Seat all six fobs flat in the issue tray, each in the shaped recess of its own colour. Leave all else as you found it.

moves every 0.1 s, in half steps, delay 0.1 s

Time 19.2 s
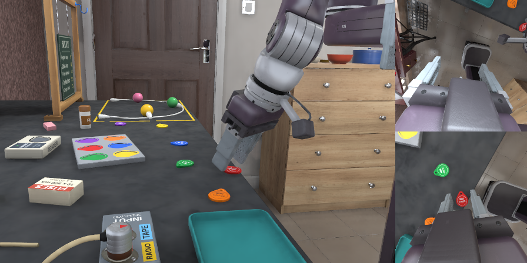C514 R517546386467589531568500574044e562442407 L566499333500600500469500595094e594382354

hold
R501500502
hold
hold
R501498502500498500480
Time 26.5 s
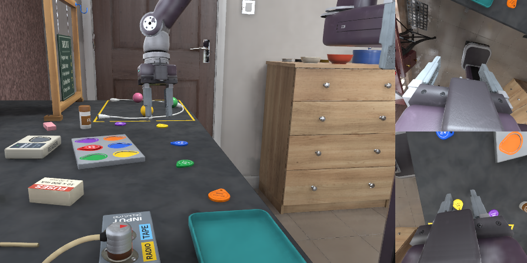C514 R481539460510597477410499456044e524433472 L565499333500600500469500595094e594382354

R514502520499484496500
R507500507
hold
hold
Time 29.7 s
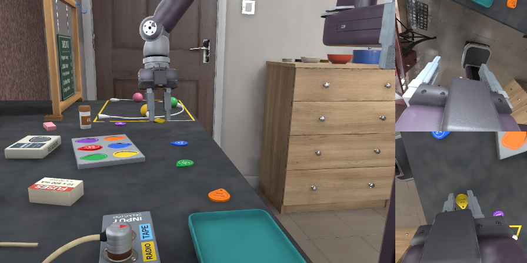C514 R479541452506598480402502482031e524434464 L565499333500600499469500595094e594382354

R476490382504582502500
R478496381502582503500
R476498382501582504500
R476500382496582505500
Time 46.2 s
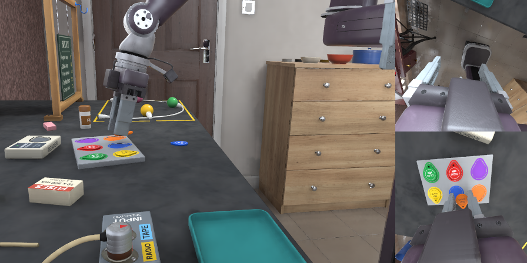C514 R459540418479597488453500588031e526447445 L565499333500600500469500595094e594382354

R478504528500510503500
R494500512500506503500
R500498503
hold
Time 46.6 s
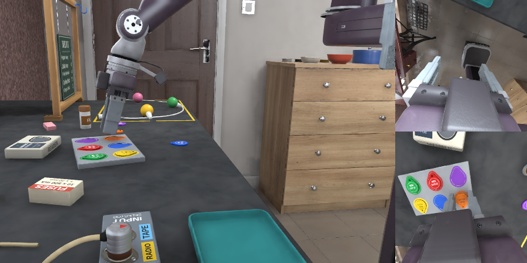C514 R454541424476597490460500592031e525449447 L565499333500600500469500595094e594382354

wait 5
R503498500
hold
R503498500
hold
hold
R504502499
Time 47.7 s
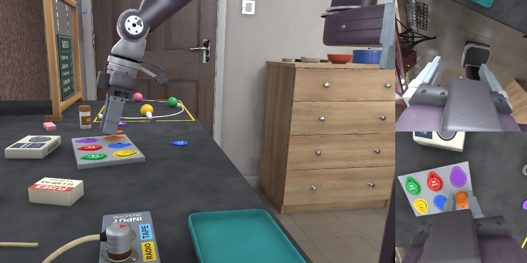C514 R454541424476597490460500591031e525449446 L565499333500600500469500595094e594382354

R506508501
R506510501500498500500
R504508502
R503504500
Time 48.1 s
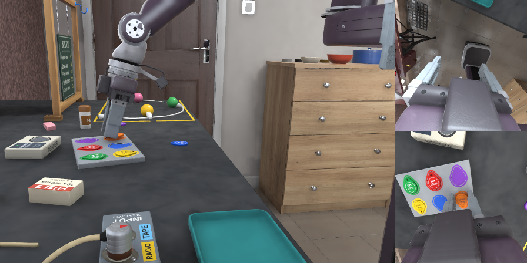C514 R455544423476597490459500591031e525451446 L565499333500600500469500595094e594382354

R503502500500500500510
R503500500500500500508
hold
hold
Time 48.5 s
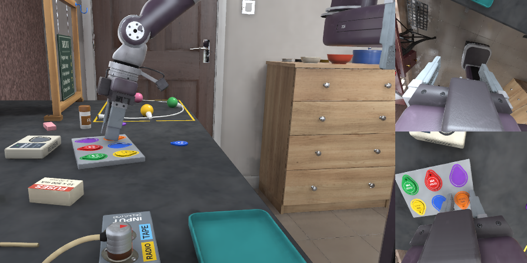C514 R455544423476597490459500591039e525452446 L565499333500600500469500595094e594382354

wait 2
R502490506500504500500
R500482514500510500500
R498480533502526499500
R497480556504542499505
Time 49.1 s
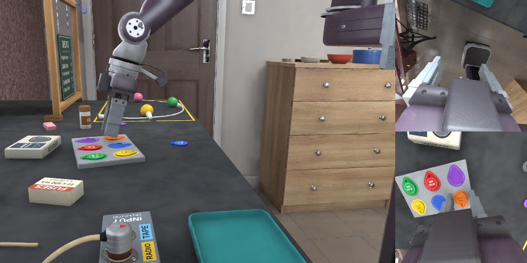C514 R454541428475597494472499596039e525448447 L565499333500600500469500595094e594382354

R495482579507558500500
R492482596508574504500
R492488603509580509500
R491492606508582511500
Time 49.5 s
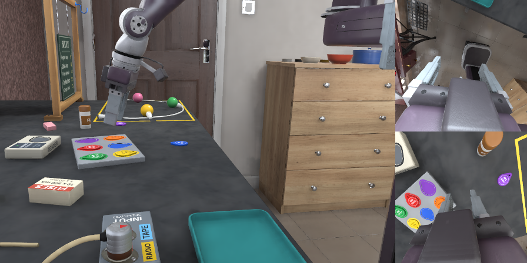C514 R453538446473596511519495598044e524443452 L565499333500600500469500595094e594382354

R490500605507580517500e492510527
R491506602507576520500e493516525
R492510586507564520500
R495512567505550518500
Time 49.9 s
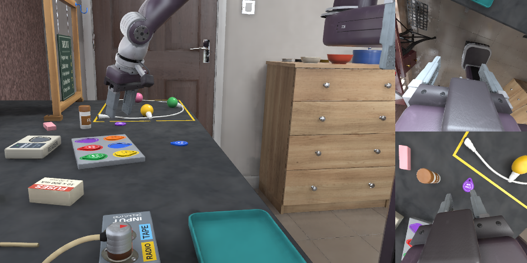C514 R450540468472591531571498570044e522446457 L565499333500600500469500595094e594382355

R498508543504532512500
R499504520502514506500
hold
R502500503
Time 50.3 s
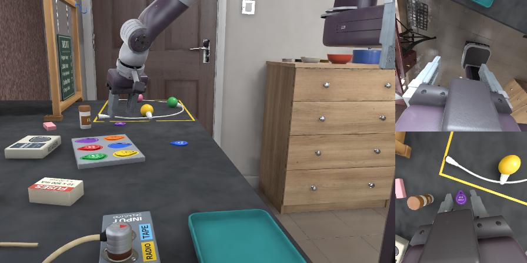C514 R450541473472589535578500562044e522449459 L565499333500600500469500595094e594382355

R503498500501500502500
hold
R503498500
hold
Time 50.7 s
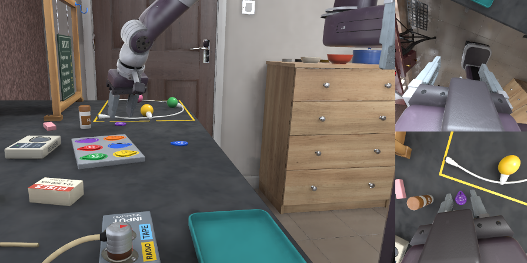C514 R450541473472589535578500562044e522449459 L565499333500600500469500595094e594382355

hold
R499500498
R497504495500498500500
R498510497
R499514498500498500500
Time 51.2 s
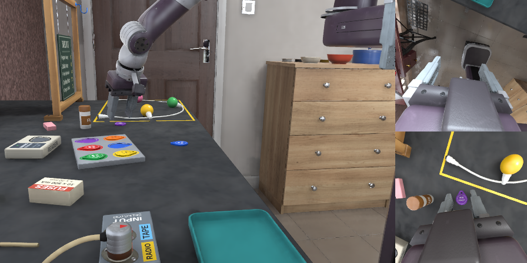C514 R449543472472589535578500563044e522452459 L565499333500600500469500595094e594382355

R500514500
R502512499
R503506500
R503504500
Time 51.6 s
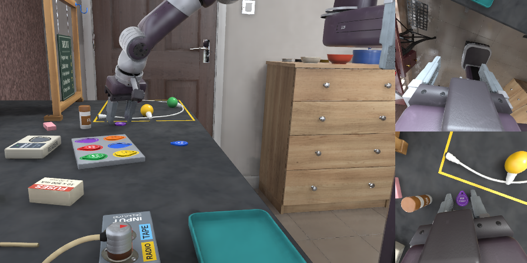C514 R449546472472589535577500563044e523455459 L565499333500600500469500595094e594382355

hold
hold
hold
hold
R503496500500500500480
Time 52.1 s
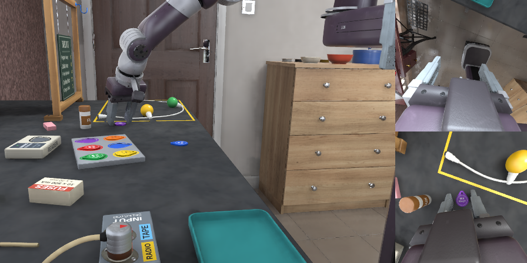C514 R449546472471589535577500563041e523456459 L565499333500600500469500595094e594382355

hold
R503498500
hold
R502492499500498500492
R501482494500496500500
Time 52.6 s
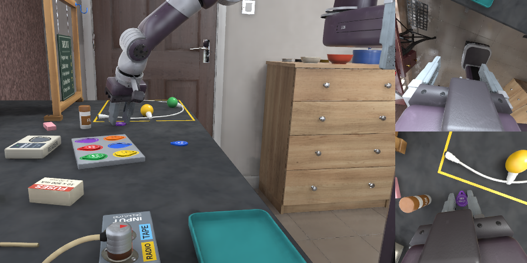C514 R449545472471589535577500564031e523455459 L565499333500600500469500595094e594382355

R502474482498486497500
R501472463495472493500
R497472443494456492500
R495476426493442493500
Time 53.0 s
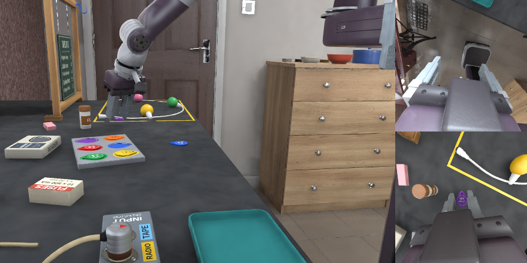C514 R448540464468591527562499578030e522447457 L565499333500600500469500595094e594382355

R493482412493432493500
R491490406493428497500
R492496405494426502500
R494496407495426506500
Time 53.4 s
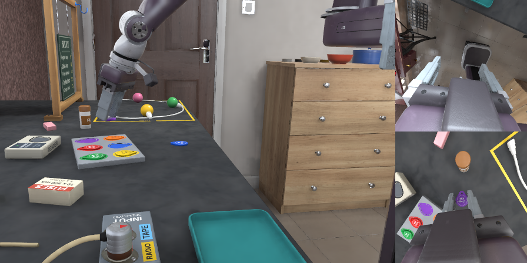C514 R445538441462592501508502600030e523444453 L565499333500600500469500595094e594382355

R494498407494426512500
R492500408494428516500
R493502417497436517500
R496506435497450517500
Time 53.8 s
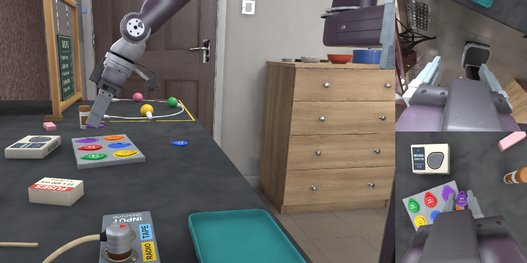C514 R444539425458589481463502593030e524448450 L565499333500600500469500595094e594382355

R497506453498464514500
R499504474499480508500
R502502489498492504500
hold
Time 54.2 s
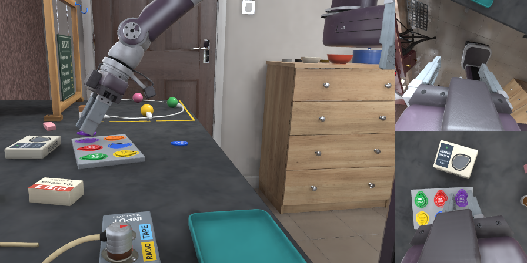C514 R443540418456586473447500585030e524452449 L565499333500600500469500595094e594382355

hold
hold
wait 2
R501504502500498500500
R501508502500496500500
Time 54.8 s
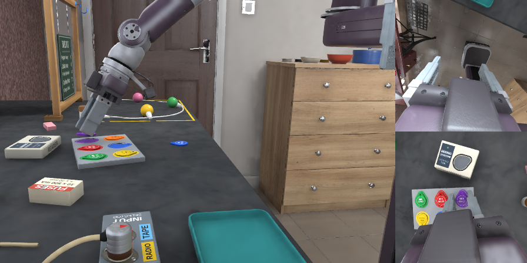C514 R443540418456586473447500585030e524453449 L565499333500600500469500595094e594382355

R502510503
R502510503500498500500
R501506502
R501502502500500500510
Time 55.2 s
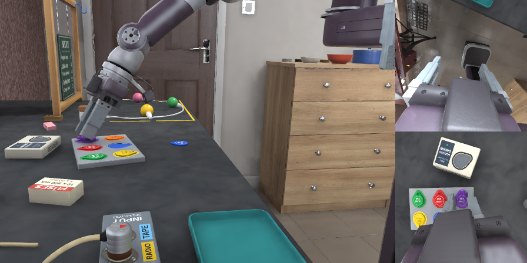C514 R443543418457586472445500584030e525457449 L565499333500600500469500595094e594382355

R503498500501500502509
hold
R503498500
hold
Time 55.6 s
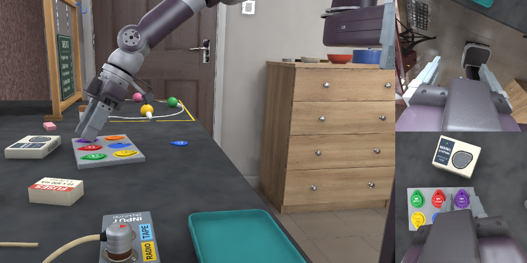C514 R443543418457586472445499584039e525457449 L565499333500600500469500595094e594382355

hold
hold
R507490503500498500500
R511482502503492500500
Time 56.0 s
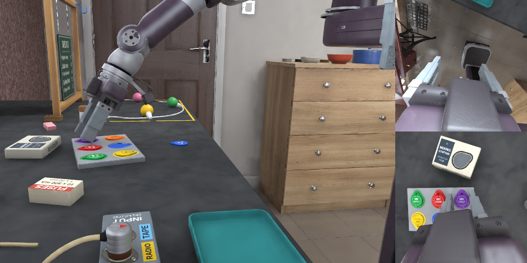C514 R443543418457586472445499583039e525456449 L565499333500600500469500595094e594382355

R519478503512480499500
R532478504520466498505
R547480504528448498500
R557484504530436498500
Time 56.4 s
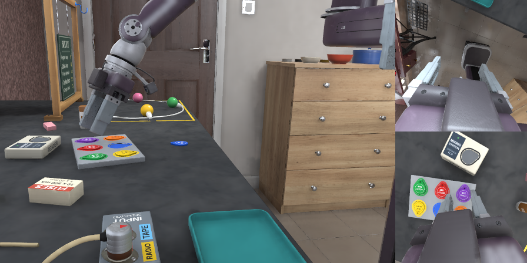C514 R450538418466591475422488561044e525446448 L565499333500600500469500595094e594382355

R562490505532430497500
R565496506531426495500
R565500506527426493500
R565502506524424493500
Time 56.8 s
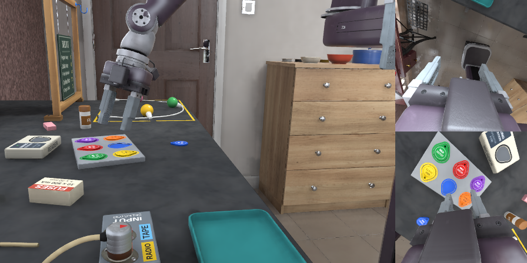C514 R462538419480596479403483515044e526439447 L565499333500600500469500595094e594382355

R563504507521422492500
R565506509518422490500
R563504507514422488500
R565504506511422488500
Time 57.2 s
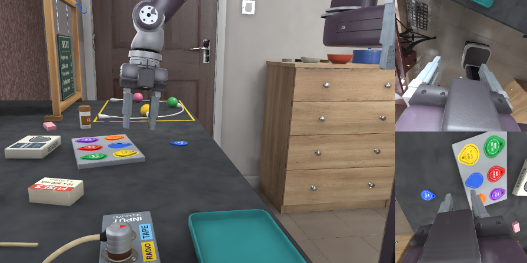C514 R477539420499599486414492450044e527436445 L565499333500600500469500595094e594382355

R565502506506420488500
R565502506504420485500
R563504507501424484500
R561506506499426484500
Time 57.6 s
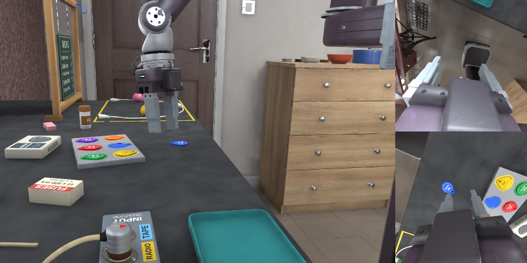C514 R489540421514599492450500413044e528435443 L565499333500600500469500595094e594382355

R551508506495438486500
R539510504494452487500
R525508504496470491500
R514504502499486496500
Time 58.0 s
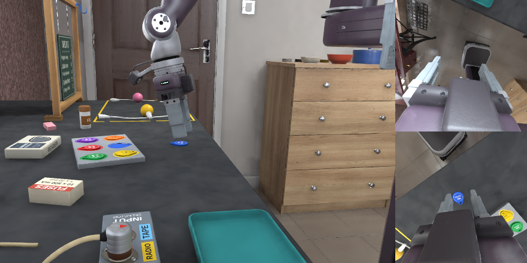C514 R498542422525597496485500401044e529437442 L565499333500600500469500595094e594382355

hold
hold
hold
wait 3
R501502512
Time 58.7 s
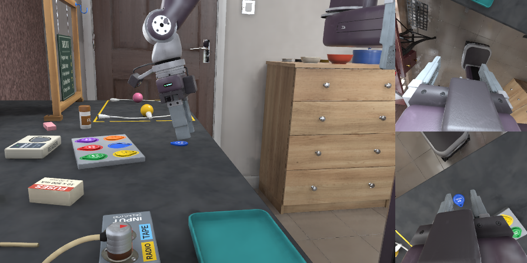C514 R498542422526597496487500401044e529437441 L565499333500600500469500595094e594382355

R499506520
R499510516500502500500
R500514507
R500514503
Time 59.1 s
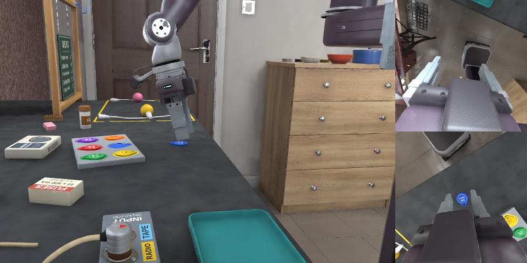C514 R498544424526597496486500401044e528439443 L565499333500600500469500595094e594382355

R501512502
R503506500
R503504500
hold
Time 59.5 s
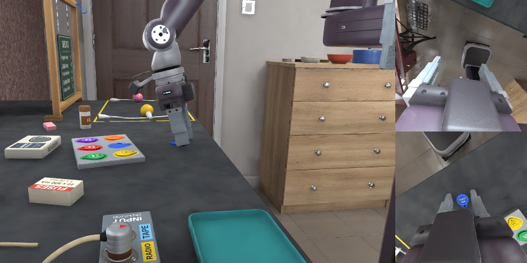C514 R498546424526597496486500401044e528441443 L565499333500600500469500595094e594382355

hold
R501498502
hold
R501498502500500500480
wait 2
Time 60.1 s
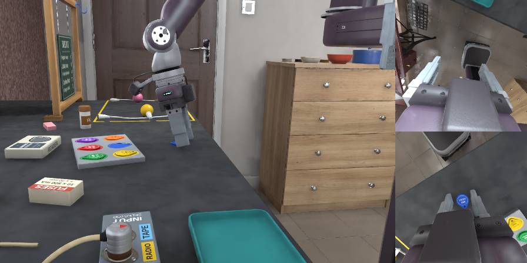C514 R498547424526597496486500401031e528441443 L565499333500600500469500595094e594382355

hold
R501496502
R500488500500504500492
R497478500501510502500
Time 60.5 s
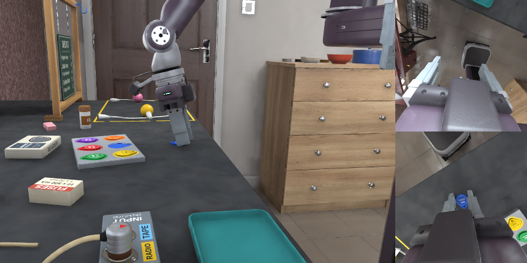C514 R497546424526597496485500401030e528440443 L565499333500600500469500595094e594382355

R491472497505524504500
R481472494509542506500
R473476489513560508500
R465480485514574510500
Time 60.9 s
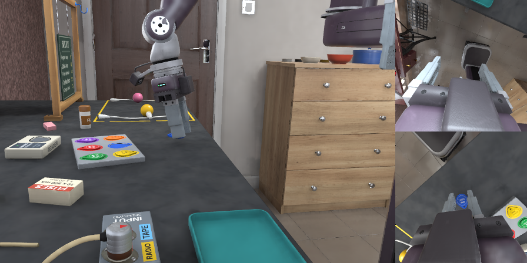C514 R493540423520598495456505411030e528435443 L565499333500600500469500595094e594382355

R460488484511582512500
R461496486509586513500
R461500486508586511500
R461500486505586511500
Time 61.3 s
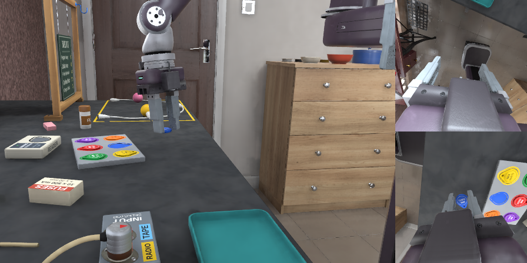C514 R485539420509599495415505448030e529436441 L565499333500600500469500595094e594382355

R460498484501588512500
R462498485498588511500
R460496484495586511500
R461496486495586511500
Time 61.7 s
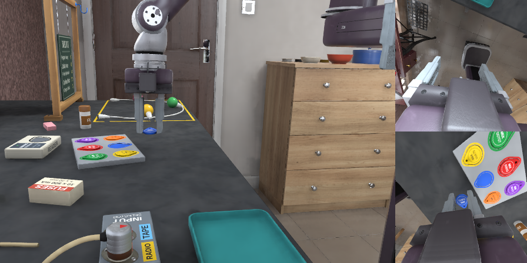C514 R475539416496600493402497520030e528439440 L565499333500600500469500595094e594382355

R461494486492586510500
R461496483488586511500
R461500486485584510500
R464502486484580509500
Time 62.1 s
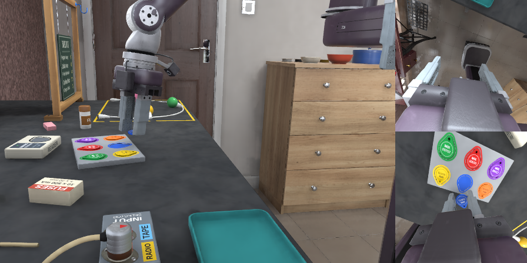C514 R467539413485599493429494570030e528443439 L565499333500600500469500595094e594382355

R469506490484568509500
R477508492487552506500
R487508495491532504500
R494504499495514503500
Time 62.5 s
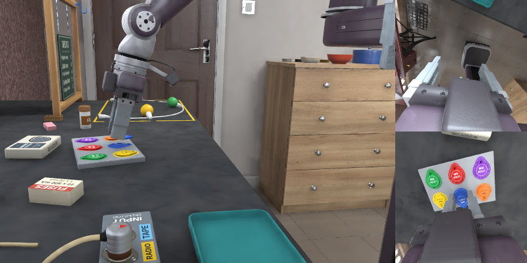C514 R461541410476597492468500595030e529448438 L565499333500600500469500595094e594382355

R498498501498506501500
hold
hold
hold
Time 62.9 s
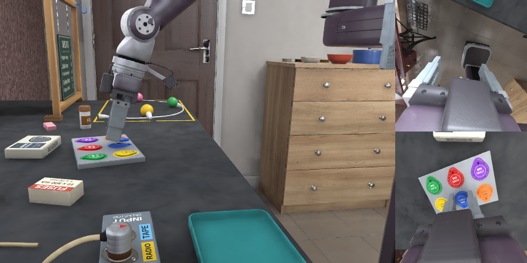C514 R460541410475597492472501596030e529448438 L565499333500600500469500595094e594382355

hold
R504504502
R504508502
R503510500
R501508502
R501504502
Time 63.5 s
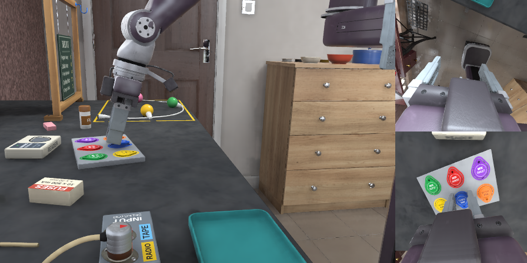C514 R460543410476597492472501596030e529451438 L565499333500600500469500595094e594382355

R502502503500500500510
R504500502500500500509
hold
hold
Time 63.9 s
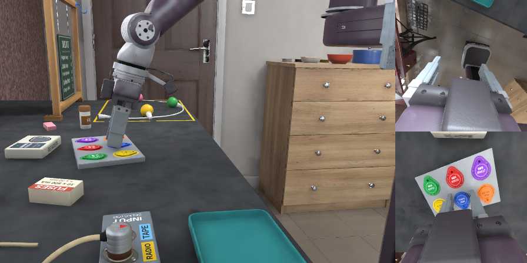C514 R460544410475597492472501596039e529451438 L565499333500600500469500595094e594382355

hold
R501498502
hold
hold
R504484502500500500505
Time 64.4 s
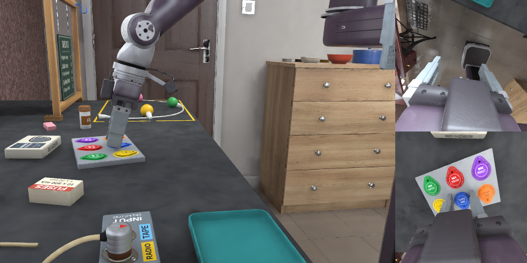C514 R460544410476597492472501596039e529451438 L565499333500600500469500595094e594382355

R504468502
R508444504
R519426509
R526414513
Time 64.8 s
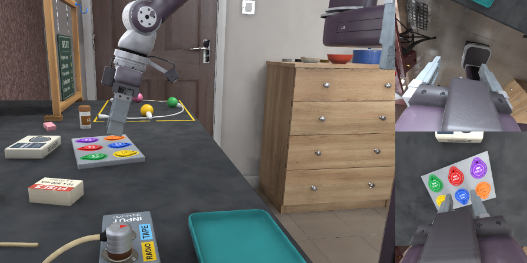C514 R463531411475596492472501596044e529438438 L565499333500600500469500595094e594382355

R533418516
R526436513
R517458507
R508480504
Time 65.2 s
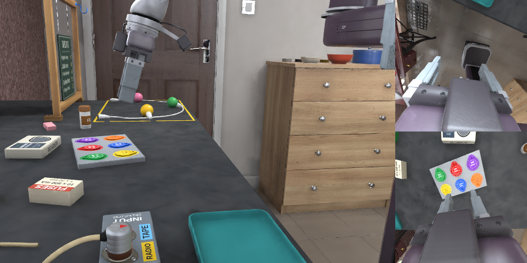C514 R467520413475596492472501596044e533422440 L566499333500600500469500595094e594382355

hold
R501498502500500500500
hold
hold
